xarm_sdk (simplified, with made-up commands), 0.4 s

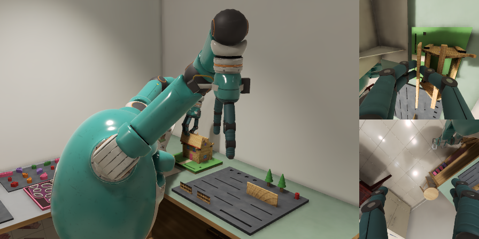R 307 -437 525, 0 0 -100, 0 100 0, 126, tips 0 -75 146, 12 74 147, -12 74 147. L 266 684 161, -25 -24 -94, 73 59 -35, 1, tips 0 8 146, 12 -10 146, -12 -10 147. Base. Camera 200 -1184 789, 1 96 -28, 100 -1 0
right.set_servo_cartesian([306.7, -436.6, 524.9, 179.9, 0.2, 180.0])
right.set_gripper_position(850)
right.move_thumb(0.0, -74.9, 145.6)
right.move_index(11.5, 73.6, 146.7)
right.move_middle(-11.5, 73.6, 146.7)
left.set_servo_cartesian([266.3, 684.4, 161.4, -159.5, 1.4, 129.7])
left.set_gripper_position(6)
left.move_thumb(0.0, 7.7, 145.7)
left.move_index(11.5, -10.3, 146.5)
left.move_middle(-11.5, -10.1, 146.6)
base.move(0.0, 0.0, 0.0)

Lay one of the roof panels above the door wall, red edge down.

left.set_servo_cartesian([266.4, 684.3, 161.6, -159.5, 1.5, 129.7])
left.set_gripper_position(74)
left.move_thumb(0.0, 14.6, 145.5)
left.move_index(11.5, -16.5, 146.3)
left.move_middle(-11.5, -16.3, 146.4)
base.move(0.1, 0.0, 0.0)
